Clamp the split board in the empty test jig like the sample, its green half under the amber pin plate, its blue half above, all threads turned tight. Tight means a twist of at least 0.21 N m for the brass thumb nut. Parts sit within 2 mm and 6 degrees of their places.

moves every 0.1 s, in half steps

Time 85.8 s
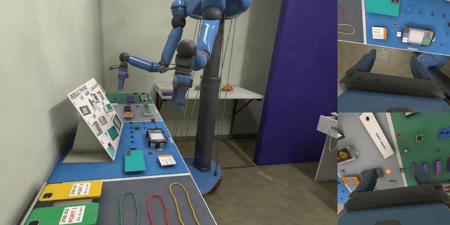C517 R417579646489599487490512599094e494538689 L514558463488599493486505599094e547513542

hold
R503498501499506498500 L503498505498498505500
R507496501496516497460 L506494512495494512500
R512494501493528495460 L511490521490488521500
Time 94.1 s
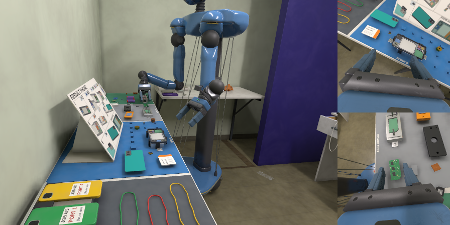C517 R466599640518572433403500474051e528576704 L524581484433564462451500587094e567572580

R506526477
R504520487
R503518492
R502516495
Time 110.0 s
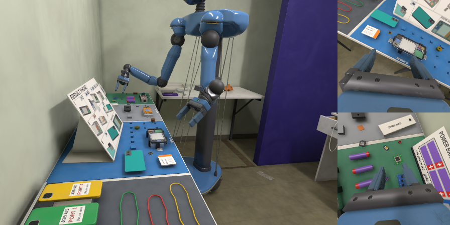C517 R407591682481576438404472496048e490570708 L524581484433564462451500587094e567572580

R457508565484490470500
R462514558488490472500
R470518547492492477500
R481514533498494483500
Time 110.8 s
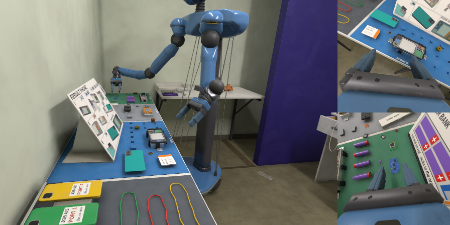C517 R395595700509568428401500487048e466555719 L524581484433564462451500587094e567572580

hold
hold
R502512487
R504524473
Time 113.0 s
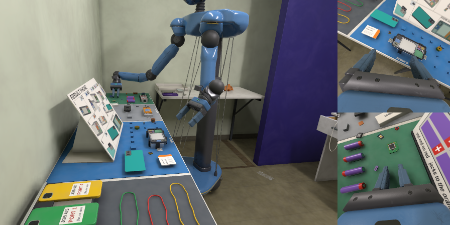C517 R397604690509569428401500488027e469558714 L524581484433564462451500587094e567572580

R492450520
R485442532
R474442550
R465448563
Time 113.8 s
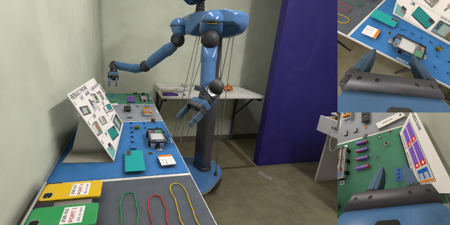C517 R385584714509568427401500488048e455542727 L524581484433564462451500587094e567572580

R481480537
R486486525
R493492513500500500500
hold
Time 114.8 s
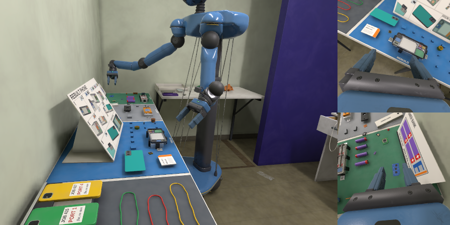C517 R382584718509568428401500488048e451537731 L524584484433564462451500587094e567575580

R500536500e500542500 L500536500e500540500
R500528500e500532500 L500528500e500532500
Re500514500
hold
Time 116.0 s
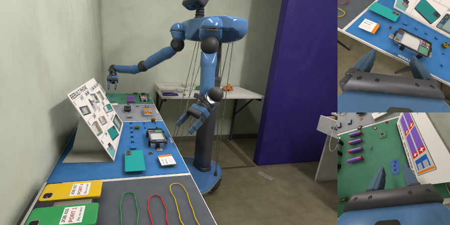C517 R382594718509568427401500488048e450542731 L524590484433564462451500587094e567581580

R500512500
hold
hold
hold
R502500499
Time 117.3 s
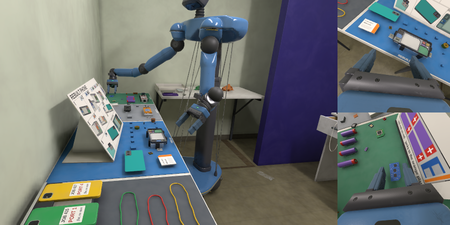C517 R383602711508568427401500489048e452547727 L524590484433564462451500587094e567581580

R502520486
R502516490
R501516493
hold
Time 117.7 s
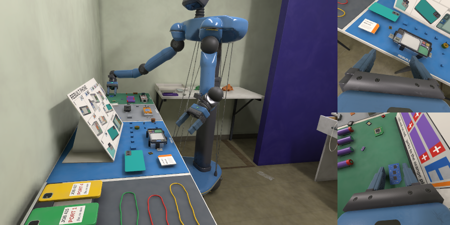C517 R383606709508568427401500489048e452548726 L524590484433564462451500587094e567581580

hold
R500500500
R502500499500500500479
hold
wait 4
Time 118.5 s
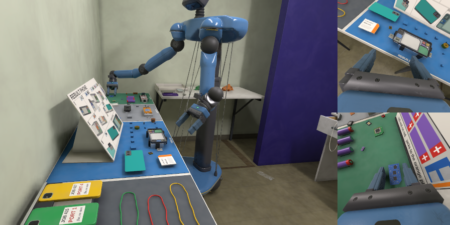C517 R383606709508568427401500489048e453548726 L524590484433564462451500587094e567581580

hold
hold
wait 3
R500500500500500500494
hold
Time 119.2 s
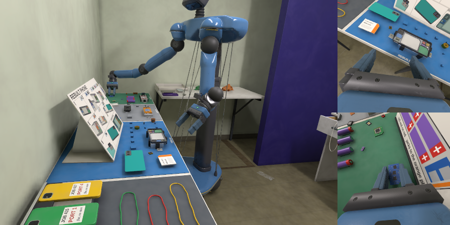C517 R383606709508568427401500489031e452548726 L524590484433564462451500587094e567581580

hold
R500480500500500500492
R502460499499500503500
R508454489502502508500
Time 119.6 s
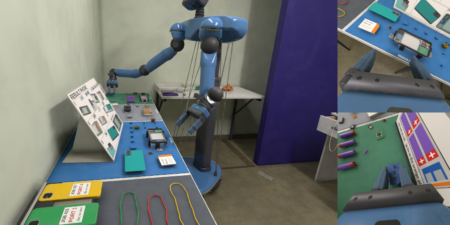C517 R383601709506569428401498490031e454550726 L524590484433564462451500587094e567581580

R516458478502506512500
R521460471503506514500 L502500499
R525466462506506520500
R531476448510508524500
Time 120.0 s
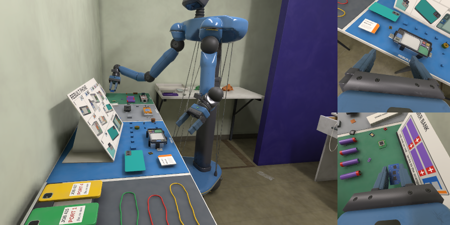C517 R388593701493572431401485495031e466563720 L524590484433564462451500587094e567581580

R537484436512510528500
R540490425517510529500
R542496415522510529500
R544498412525510527500
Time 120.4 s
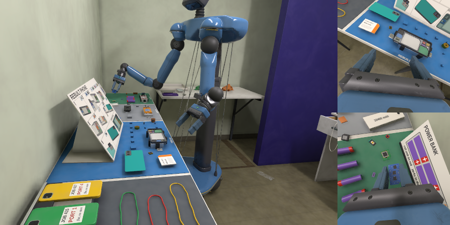C517 R397591684472578445406465498031e484576708 L524590484433564462451500587094e567581580

R547498412528510524500
R548498414531508520500
R548498414531508516500
R551500417531508511500
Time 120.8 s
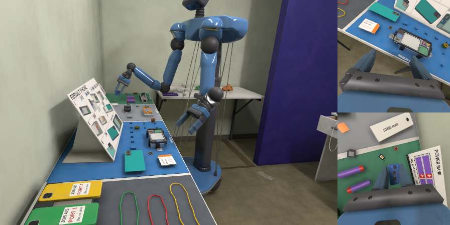C517 R408590664457584467412453495031e499582699 L524590484433564462451500587094e567581580

R558500420526504507500
R564500419510500502500
R570500418489496497500
R578500421476490492500
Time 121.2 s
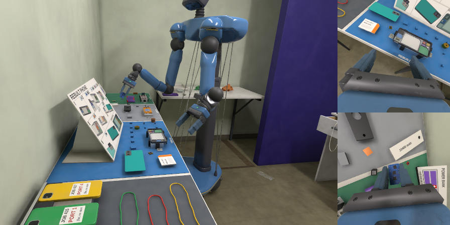C517 R422591646457584468412452493031e507583695 L524590483433564462451500587094e567581580

R584500423469488489500
R587500425467488484500
R590500426467486479500
R590500426469484475500
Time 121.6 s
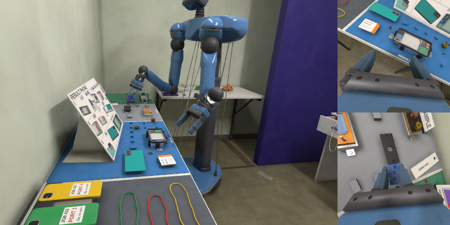C517 R439591631468580448408460495031e516584699 L524590484433564462451500587094e567581580

R590500426472484472500
R593502427476484467500
R591502428479482464500
R580504433483482464500
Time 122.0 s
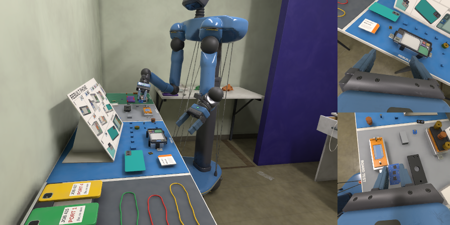C517 R462591613497572431402484487031e518585700 L524590484433564462451500587094e567581580

R566506441490484467500
R546506454493488474500
R529504469495492482500
R513500486
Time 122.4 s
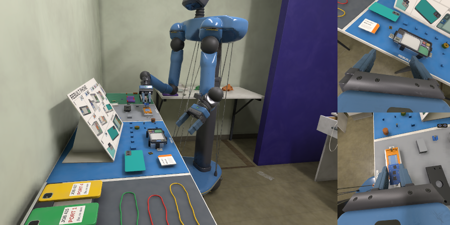C517 R470593604513569429402499481031e516584697 L524590484433564462451500587094e567581580

R503498496
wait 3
R500500500
hold
hold
R503500485
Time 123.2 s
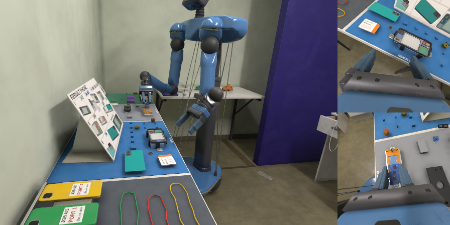C517 R471592604514568428402499480031e516584697 L524590484433564462451500587094e567581580

R507502469
R509504457
R510506454500502500500
R507514465
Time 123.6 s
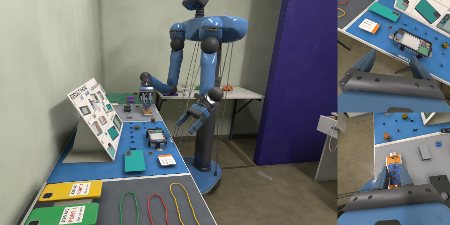C517 R473593595514568428402500481031e513584693 L524590484433564462451500587094e567581580

R504522482
R502522495
R500516500
R500512500
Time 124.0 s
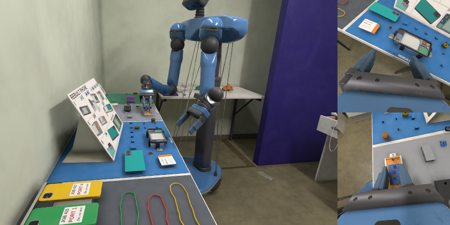C517 R473598593514568428402500481031e514584693 L524590484433564462451500587094e567581580

R500510500500500500512
hold
hold
hold
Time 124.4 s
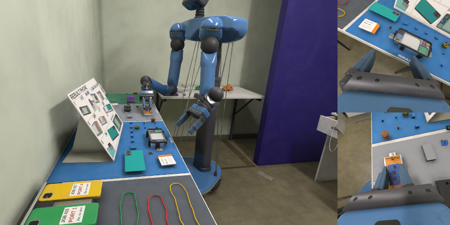C517 R473599593514568428402499481031e514584693 L524590484433564462451500587094e567581580

hold
hold
R500500500
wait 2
R498482505
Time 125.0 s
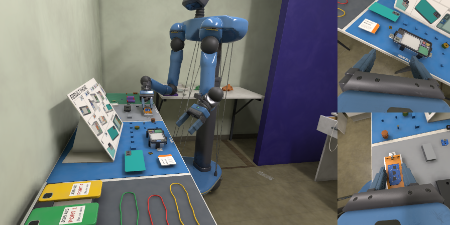C517 R473599593514568428402500481043e514584693 L524590484433564462451500587094e567581580

R491464514500500500521
R466460526
R442468539
R424480549
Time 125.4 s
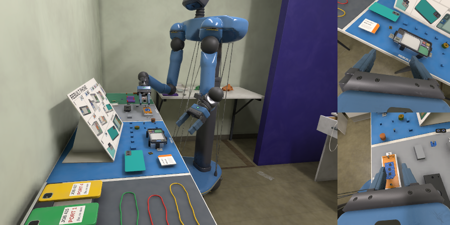C517 R466592598513568428402499481051e511583692 L525590484433564462451500587094e567581580

R415492553
R411498555
R413502554
R419506549500502500500
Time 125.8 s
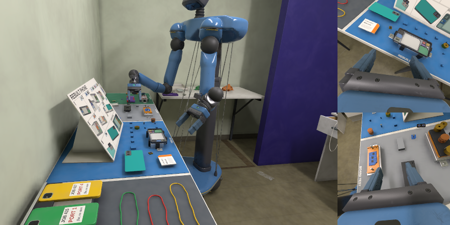C517 R447591611514568428402500481064e502582691 L524590484433564462451500587094e567581580

R432508542
R450508530
R467506519
R485504510
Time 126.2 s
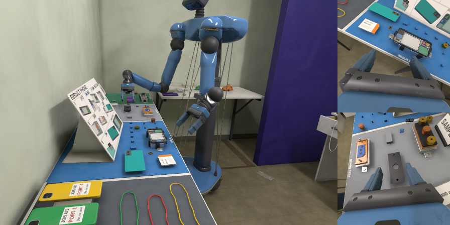C517 R435593618514568428402500482064e496580691 L524590484433564462451500587094e567581580

hold
hold
hold
hold
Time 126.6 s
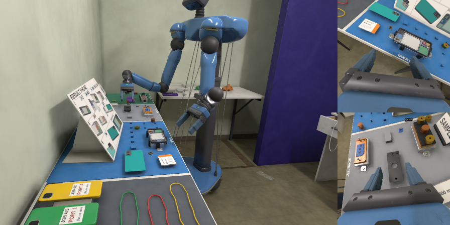C517 R435593618513568428402500482064e496580691 L524590484433564462451500587094e567581580

R502510487
R507522474
R509530466502500499500
R508530467
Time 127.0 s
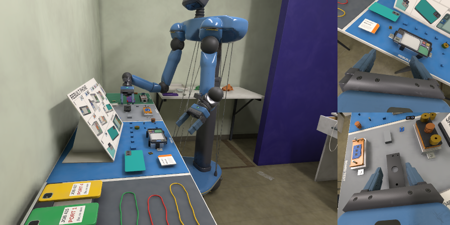C517 R436598612514568428402500482064e496580690 L524590484433564462451500587094e567581580

R505526475500502500500
R503520485
R503516492
R502514495
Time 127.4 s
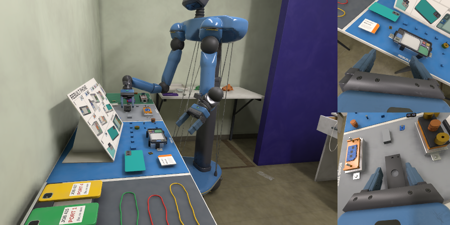C517 R437603609513568428402500482064e497580689 L524590484433564462451500587094e567581580

R501510497
hold
hold
R500498500500500500479
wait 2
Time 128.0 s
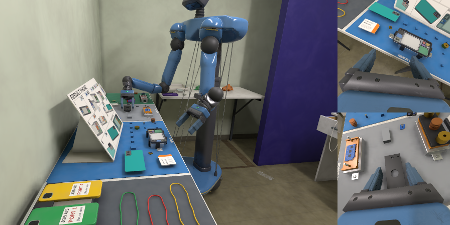C517 R437603609513568428402500482064e497580689 L524590484433564462451500587094e567581580

hold
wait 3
R500500500500500500494
hold
hold
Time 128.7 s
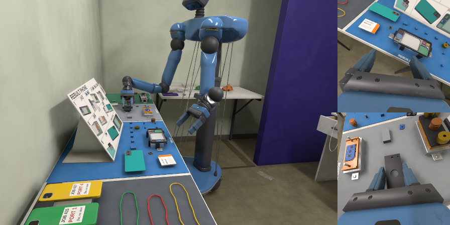C517 R437603609513568428402500482047e497580689 L524590484433564462451500587094e567581580

R501484502500500500490
R504466500
R519452493
R536448483500498500500
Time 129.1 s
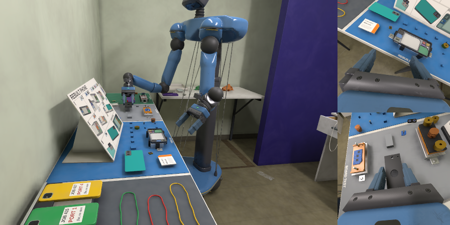C517 R439596608513568428402500482047e497580688 L524590484433564462451500587094e567581580

R559460474
R574476468
R570492470500498500500
R559504474
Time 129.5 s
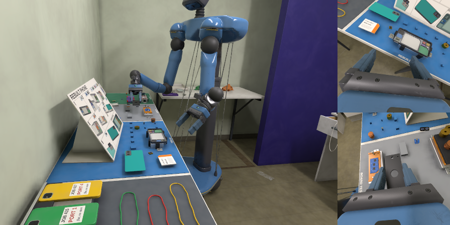C517 R454591601514569429402500481047e503582688 L524590484433564462451500587094e567581580

R543508482499498498500
R527506491
R513504495
hold
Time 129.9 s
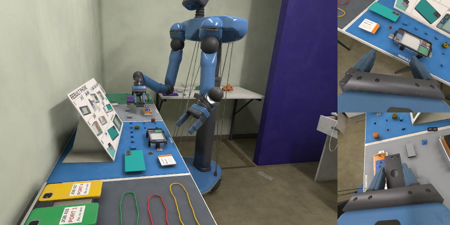C517 R459593599514568429402500481047e507582689 L524590484433564462451500587094e567581580

hold
hold
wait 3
R515500494
R529500487
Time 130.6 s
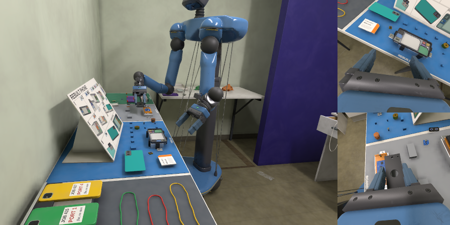C517 R461593598515568429402501481047e507583690 L524590484433564462451500587094e567581580

R543500482
R550502479
R546502480
R536502486
